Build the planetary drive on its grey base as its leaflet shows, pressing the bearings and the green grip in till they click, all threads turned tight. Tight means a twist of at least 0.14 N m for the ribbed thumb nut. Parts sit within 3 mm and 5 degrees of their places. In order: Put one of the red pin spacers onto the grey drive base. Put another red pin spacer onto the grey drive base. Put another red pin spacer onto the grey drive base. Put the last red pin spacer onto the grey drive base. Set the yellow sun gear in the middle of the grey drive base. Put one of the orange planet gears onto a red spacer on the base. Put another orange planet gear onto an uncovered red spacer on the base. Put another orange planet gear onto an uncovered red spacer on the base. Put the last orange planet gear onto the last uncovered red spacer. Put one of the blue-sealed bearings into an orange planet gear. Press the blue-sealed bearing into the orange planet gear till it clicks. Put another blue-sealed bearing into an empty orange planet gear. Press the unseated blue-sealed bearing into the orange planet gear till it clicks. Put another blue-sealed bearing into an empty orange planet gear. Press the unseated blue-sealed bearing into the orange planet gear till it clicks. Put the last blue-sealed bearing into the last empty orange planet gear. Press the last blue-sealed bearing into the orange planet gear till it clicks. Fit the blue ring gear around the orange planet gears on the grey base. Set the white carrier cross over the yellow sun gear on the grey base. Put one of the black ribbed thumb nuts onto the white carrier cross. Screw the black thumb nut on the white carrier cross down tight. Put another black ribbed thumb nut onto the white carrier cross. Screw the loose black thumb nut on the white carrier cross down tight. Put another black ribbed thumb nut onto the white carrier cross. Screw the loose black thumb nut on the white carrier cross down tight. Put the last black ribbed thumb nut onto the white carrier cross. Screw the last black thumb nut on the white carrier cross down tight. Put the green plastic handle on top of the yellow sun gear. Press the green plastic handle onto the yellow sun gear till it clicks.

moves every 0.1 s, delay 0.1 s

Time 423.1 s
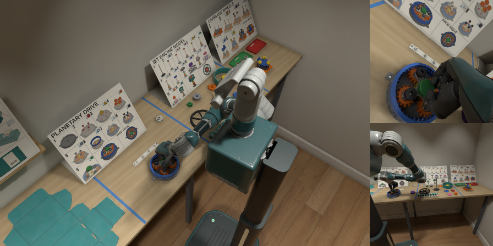C552 R474820446500600500424500565004t517532606i518559608m506543574r490540566l479539559e547779493

R501507498m500500501l500500501e500499502
R500511498t500500501r500500501l500500501
R500512499
R501515499
R501519499
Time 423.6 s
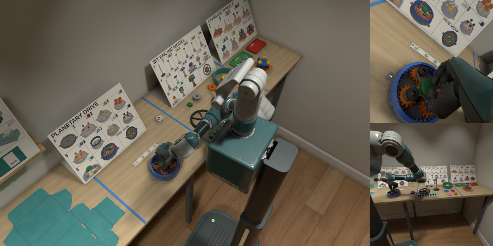C552 R474823446499600500424499565000t517535605i519558605m506543574r490540567l479539560e547779493

R502520499i499503503
Rt501502501i500499502m500500499r500501498l500500499
Rt501504500i500496501m500500497r500500497l501500497
Rt502505500i501495501r500500497
Rm500500497r500500497l501500497
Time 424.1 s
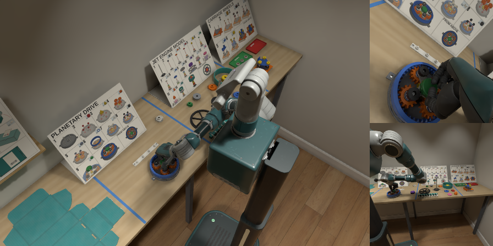C552 R474823446498600500424498565000t517538602i519557603m506543573r490540564l479539558e548779493

Rm500500497r500500497l501500497
R503514497t501501502i499499503r500500498l500500499
R504507497t500496504i498503505m500500501r500500501l500500501
R504495497t500489506i498509506r500501503l500500503
R503479497t499482505i497517505r500501503l500500503e494494504
